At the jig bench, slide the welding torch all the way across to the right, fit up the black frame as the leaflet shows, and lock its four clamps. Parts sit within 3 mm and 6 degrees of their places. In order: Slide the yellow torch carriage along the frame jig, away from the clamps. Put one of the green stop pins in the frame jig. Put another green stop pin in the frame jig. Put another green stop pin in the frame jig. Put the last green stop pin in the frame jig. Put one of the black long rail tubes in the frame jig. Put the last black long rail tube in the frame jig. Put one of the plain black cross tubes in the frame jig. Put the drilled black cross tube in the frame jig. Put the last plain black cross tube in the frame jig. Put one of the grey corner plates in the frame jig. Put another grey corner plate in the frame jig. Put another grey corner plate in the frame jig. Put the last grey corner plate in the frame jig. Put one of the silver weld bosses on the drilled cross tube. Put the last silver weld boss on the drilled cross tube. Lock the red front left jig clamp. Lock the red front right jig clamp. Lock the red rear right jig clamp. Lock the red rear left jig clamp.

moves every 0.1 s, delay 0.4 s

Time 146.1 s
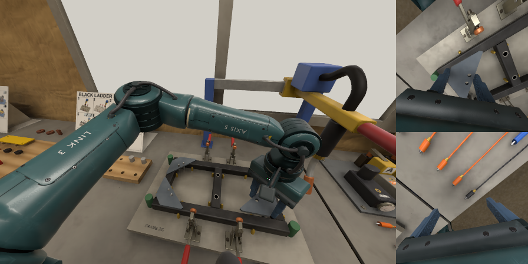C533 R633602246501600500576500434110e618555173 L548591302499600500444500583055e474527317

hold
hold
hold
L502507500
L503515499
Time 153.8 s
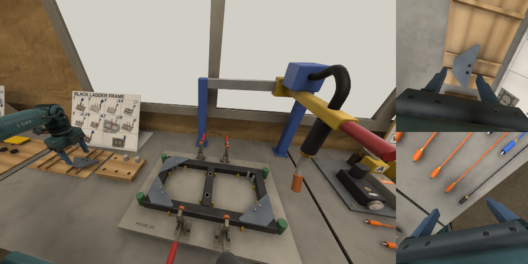C533 R633601246501600500576499434110e618555173 L369605362500600500519500598068e383542288

hold
L500501500
hold
hold
hold
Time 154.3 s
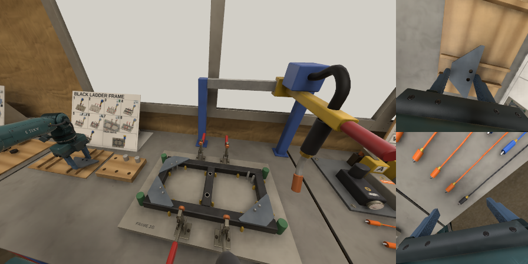C533 R633601246501600500576499434110e618555173 L369614362500600500519500598055e384544290

hold
L503484500500499500500
L508468500500497500500
L523462499501492500500
L539468495500486500500
L550480494500482499500
L554490494500481499500
L556496493500480500500e501494501
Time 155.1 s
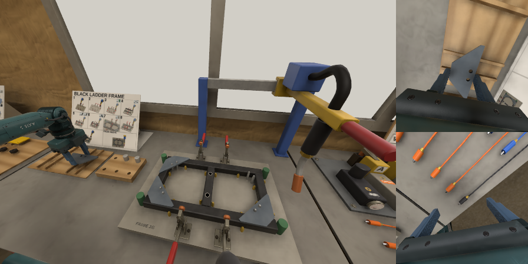C533 R633601246501600500575499434110e618555173 L371606362500600500516500599055e383542288

L556497493500480500500
L556497493500480499500
L556497493499480499500
L556497493499480500500
L556497493500480500500
